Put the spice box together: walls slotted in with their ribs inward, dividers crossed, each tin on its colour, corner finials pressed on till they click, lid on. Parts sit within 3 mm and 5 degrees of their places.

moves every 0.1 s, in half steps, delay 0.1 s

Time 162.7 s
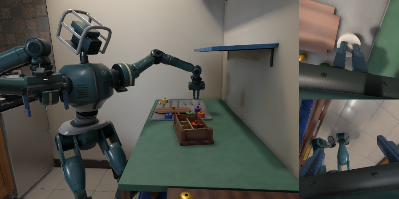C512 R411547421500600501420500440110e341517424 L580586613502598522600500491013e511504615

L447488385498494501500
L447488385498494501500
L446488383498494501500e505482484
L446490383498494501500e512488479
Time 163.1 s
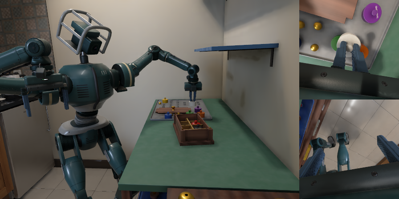C512 R411547422500600500420500440110e341517424 L568583587501598521600500495013e510499612

L447490385
L446490383498496501500
L446490383498494501500
L449490384498494501500e543522463
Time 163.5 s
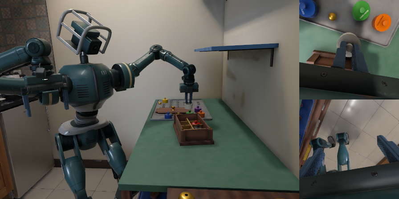C512 R411547422500600501420500440110e341517424 L557580562501598522600499498013e516500607

L450492388499494503500e546520454
L454494399499494503500e540510448
L466502427
L479506452
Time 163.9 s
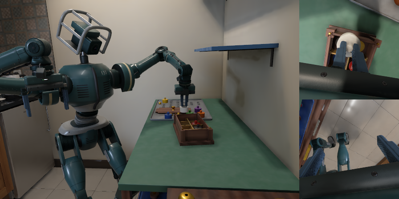C512 R411547421500600501420500440110e341517424 L547579541500597522600500501013e524502596

L490504476
L498502492498498501500
hold
hold
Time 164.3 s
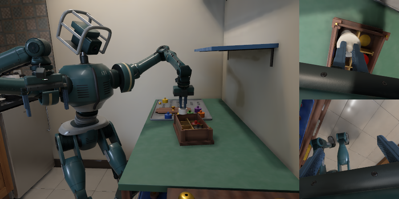C512 R411547422500600501420500440110e341517424 L546580538499598521600500502013e525501594

L499510504
L495522506497500499500
L497532505
L499538503500500500500
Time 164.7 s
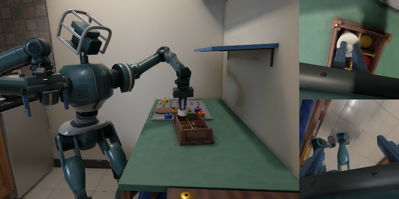C512 R411547422500600501420500440110e341517424 L545584539500598520600500502013e526503595

L500544500
L500546500
L500544500
L500540500
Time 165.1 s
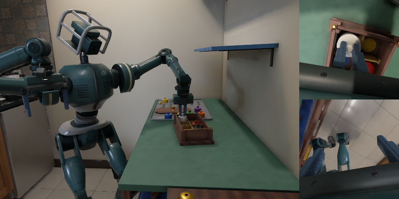C512 R411547422500600501420500440110e341517424 L545594539500598520600500502013e528507593

L500528500
L500518500
hold
hold
